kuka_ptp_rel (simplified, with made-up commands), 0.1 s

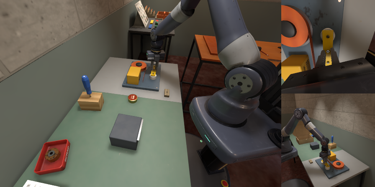R joints 68 52 81 0 48 -155, 248 -457 72, 0 1 -100, -100 4 0, 19. Torso joints 541. Base. Camera 485 276 534, -15 -72 -68, -98 17 3

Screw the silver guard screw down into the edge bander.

PTP_REL {A1 0.02, A2 -0.02, A3 0.07, A4 0.13, A5 -0.03, A6 9.04}
GRIP(9.5)
